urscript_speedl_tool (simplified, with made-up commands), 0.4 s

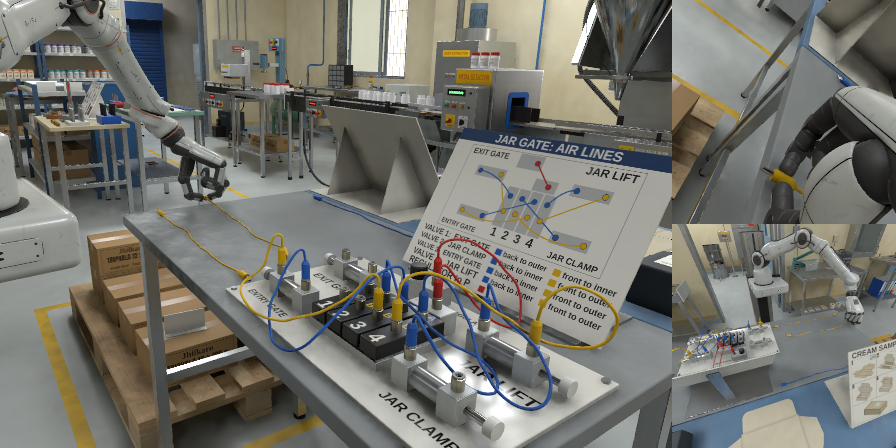R -356 380 1434, 2 100 -4, 88 0 47, 0, tips 24 51 154, 26 80 156, 9 64 89, -14 61 79, -31 60 72. Base. Camera 390, 1 29 96, 100 -2 0

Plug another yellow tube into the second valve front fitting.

speedl(in_tool([-0.002, 0.000, -0.051, 0.00, 0.00, 0.00]), a=5)
rq_move(246)
set_thumb([-0.001, -0.011, -0.001])
set_index([0.000, 0.013, -0.001])
set_middle([0.000, 0.000, 0.000])
set_ring([0.000, 0.000, 0.000])
set_little([0.000, 0.000, 0.000])
set_base([0.000, 0.000, 0.000])
